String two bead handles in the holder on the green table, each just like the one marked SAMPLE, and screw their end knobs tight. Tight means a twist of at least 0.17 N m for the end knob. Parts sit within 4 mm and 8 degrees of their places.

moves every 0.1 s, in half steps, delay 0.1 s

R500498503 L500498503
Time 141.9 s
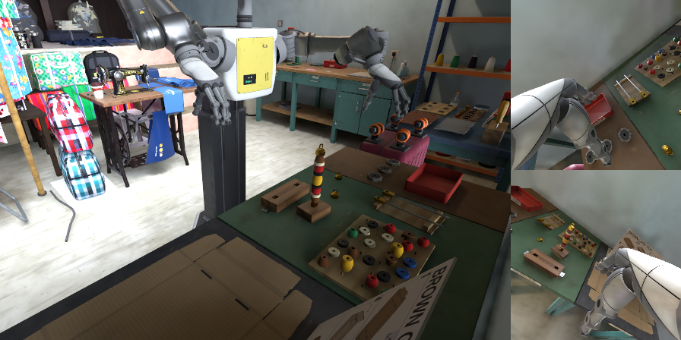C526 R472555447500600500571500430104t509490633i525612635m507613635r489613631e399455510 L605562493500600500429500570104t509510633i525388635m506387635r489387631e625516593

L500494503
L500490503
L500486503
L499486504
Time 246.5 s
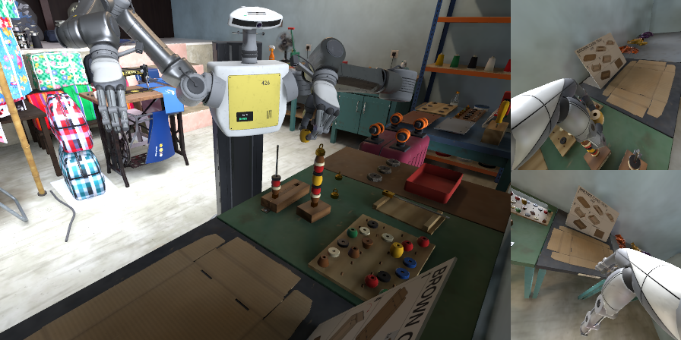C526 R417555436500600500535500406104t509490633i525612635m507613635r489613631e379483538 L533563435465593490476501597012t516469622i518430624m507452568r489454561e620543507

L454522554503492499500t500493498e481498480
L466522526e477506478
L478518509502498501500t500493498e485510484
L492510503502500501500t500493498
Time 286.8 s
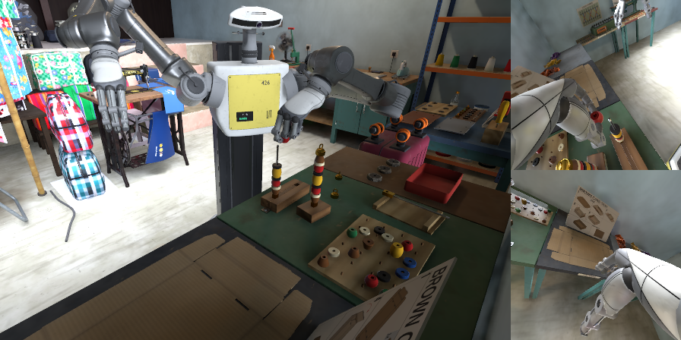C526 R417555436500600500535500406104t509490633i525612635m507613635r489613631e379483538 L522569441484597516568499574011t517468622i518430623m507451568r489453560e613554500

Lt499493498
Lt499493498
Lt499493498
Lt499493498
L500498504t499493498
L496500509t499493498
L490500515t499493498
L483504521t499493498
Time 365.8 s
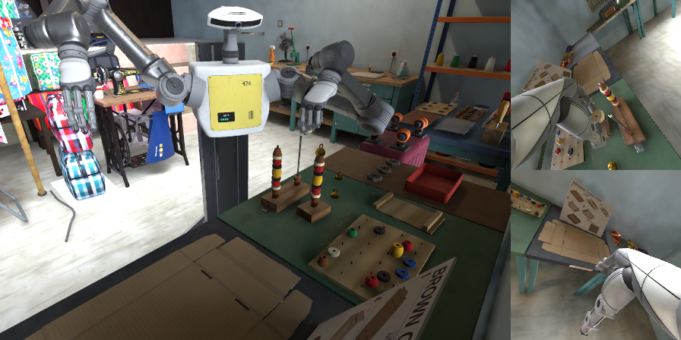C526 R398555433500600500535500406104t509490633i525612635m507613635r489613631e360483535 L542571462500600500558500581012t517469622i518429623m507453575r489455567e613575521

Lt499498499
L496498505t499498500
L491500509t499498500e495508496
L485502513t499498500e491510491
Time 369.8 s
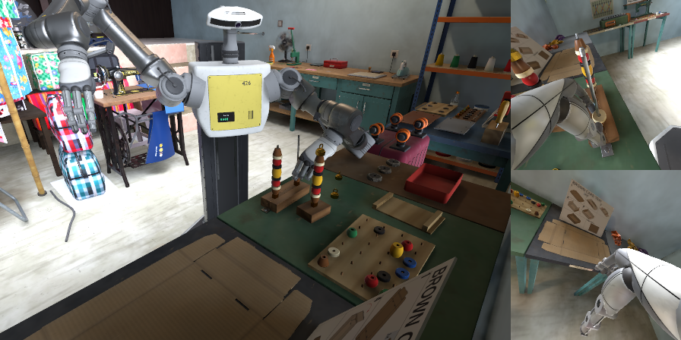C526 R398555433500600500535500406104t509490633i525612635m507613635r489613631e360483535 L537609464470593522558500582010t517468623i518429623m507453575r489455567e607607539

Lt500501500
Lt500501500i500498500
Lt500502500i500498500
Lt499506500i499495500
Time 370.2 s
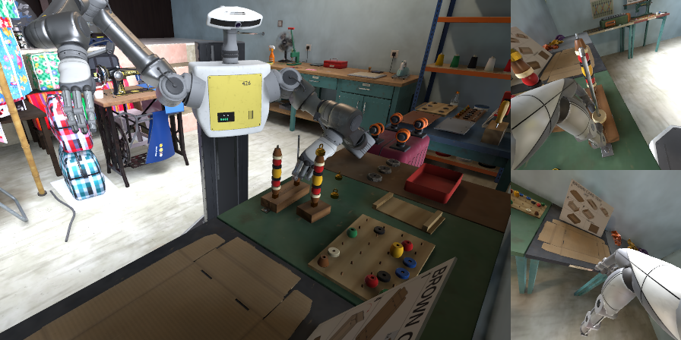C526 R398555433500600500535500406104t509490633i525612635m507613635r489613631e360483535 L537609464470593522558500582012t516469622i518428623m507453575r489455567e607607539

Lt499507500i499495500m500500502r500501502
Lm500500504r500501503
Lr500501504
Lm500500503
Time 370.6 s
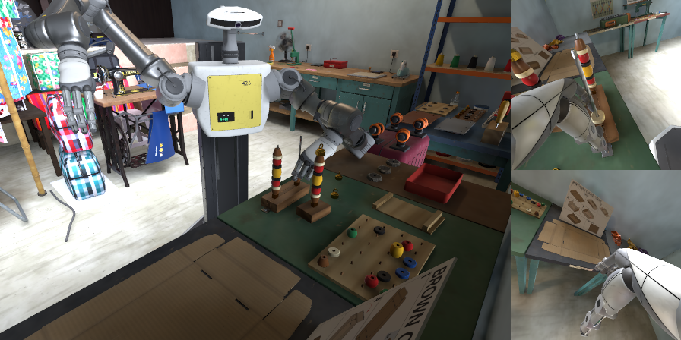C526 R398555433500600500535500406104t509490633i525612635m507613635r489613631e360483535 L537609464470593522558500582021t515475622i517423623m507453577r489456568e607607539

hold
L504498500
L514498494
L525496485
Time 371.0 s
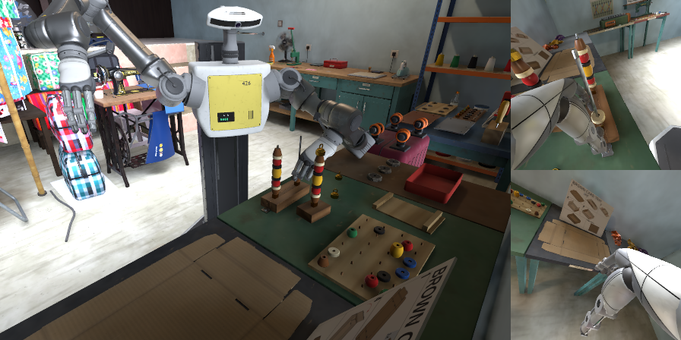C526 R398555433500600500535500406104t509490633i525612635m507613635r489613631e360483535 L537609464470593522558500582022t515476622i517422623m507453580r489457571e607607539

L532494480
L542488478498494499500
L555482478498488499500
L574476476500482500500
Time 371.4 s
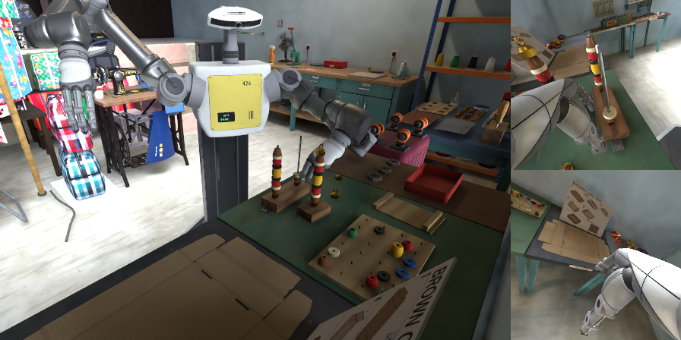C526 R399555433500600500535500406104t509490633i525612635m507613635r489613631e360483535 L542609461469593522558500582022t515476622i517422623m507453580r489457571e609605538

L588478474500478500500
L600482468498476499500
L601486464498474499500
L598488458501474498500
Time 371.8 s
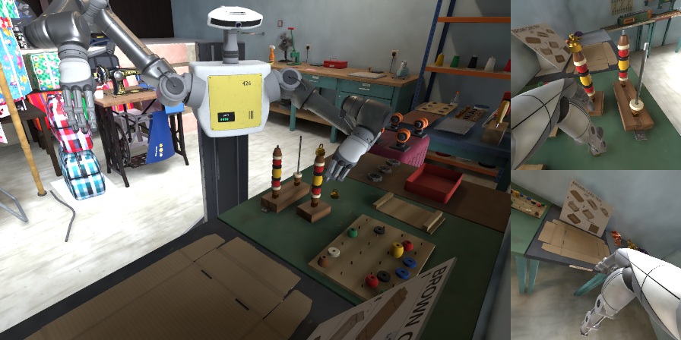C526 R398555433500600500535500406104t509490633i525612635m507613635r489613631e360483535 L561604454466593516544500590022t515476622i517422623m507453580r489457571e613600541

L593488449499474497500
L585492439499476497500
L578494429499476497500
L569496420499474497500
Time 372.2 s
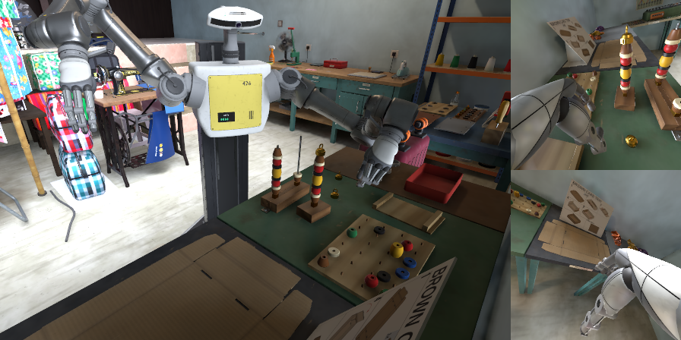C526 R399555433500600500535500406104t509490633i525612635m507613635r489613631e360483535 L580602443464593510528500596022t515476622i517422623m507453580r489457571e615595540

L561496414498474499500
L550498409499474497500
L540500404497474496500
L528504400497474496500
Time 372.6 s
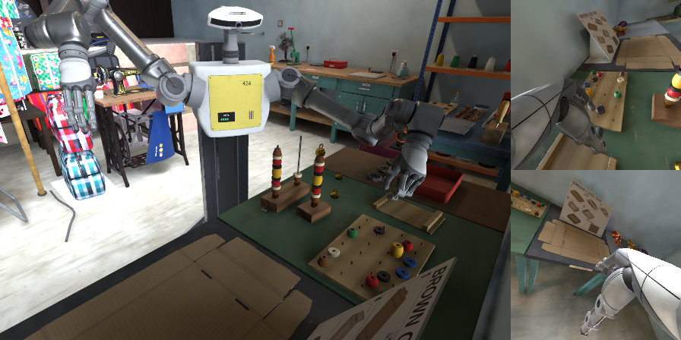C526 R399555433500600500535500406104t509490633i525612635m507613635r489613631e360483535 L594602425463593505510499599022t515476622i517422623m507453580r489457571e612590528

L521508397497474496500
L515518405497474496500
L510528418497476496500
L508534442497482496500
